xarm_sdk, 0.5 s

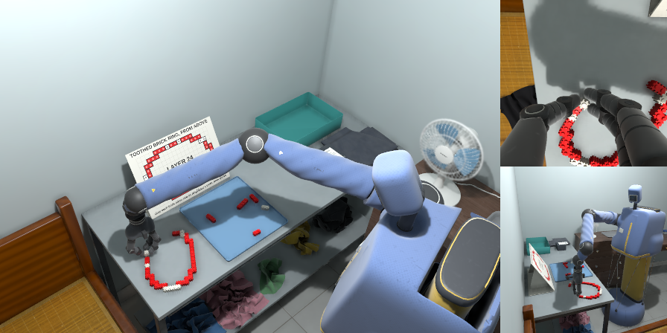R 875 270 825, -1 -2 -100, -29 -96 2, 8, tips 0 -17 177, 15 9 177, -15 18 179. Base. Camera -60 921 2320, 41 -59 -69, -80 -60 3
arm.set_servo_cartesian([874.6, 270.5, 824.8, 179.0, 0.3, -16.7])
arm.set_gripper_position(42)
arm.move_thumb(0.0, -16.6, 177.0)
arm.move_index(15.2, 9.2, 177.2)
arm.move_middle(-15.2, 17.8, 178.9)
base.move(0.0, 0.0, 0.0)

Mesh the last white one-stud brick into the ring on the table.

arm.set_servo_cartesian([875.3, 270.5, 814.4, 178.6, 0.3, -16.8])
arm.set_gripper_position(0)
arm.move_thumb(0.0, -13.2, 176.0)
arm.move_index(15.2, 9.6, 177.3)
arm.move_middle(-15.2, 13.7, 177.8)
